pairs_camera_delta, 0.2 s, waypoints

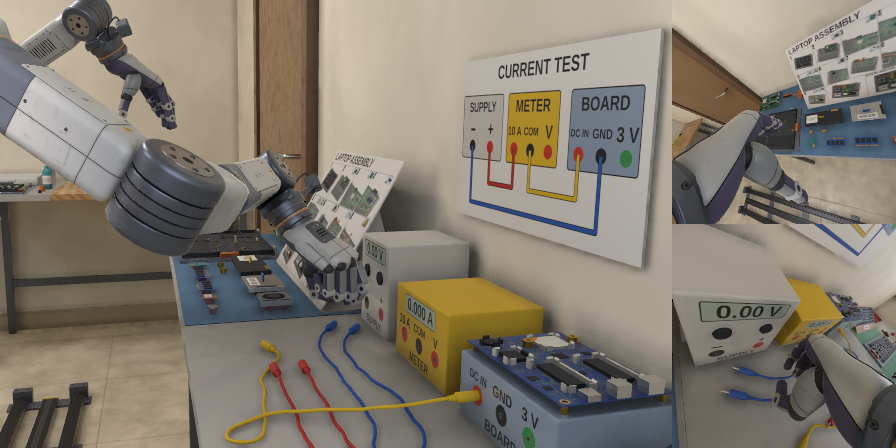R 3 126 1003, 6 96 26, 85 8 -51, 8, tips 17 31 107, 18 64 107, 7 43 75, -10 40 66, -21 39 59. L -382 -203 1320, -1 99 16, -70 10 -71, 96, tips 15 12 123, 21 -106 124, 4 -106 125, -13 -107 122, -28 -104 102. Base. Camera 1138, 1 -99 -16

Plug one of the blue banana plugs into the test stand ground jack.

R: position x=-10 y=+3 z=+41 rotation rx=-0.4 ry=-7.7 rz=-2.7 grip=+1 thumb thumb_x=+1 thumb_y=+0 thumb_z=+0 index index_x=+0 index_y=+0 index_z=+0 middle middle_x=+0 middle_y=+0 middle_z=-1 ring ring_x=+0 ring_y=+1 ring_z=+0 little little_x=+0 little_y=+0 little_z=+0 | L: position x=+0 y=+0 z=+0 | base forward=+0 left=+0 turn_left=+0.0
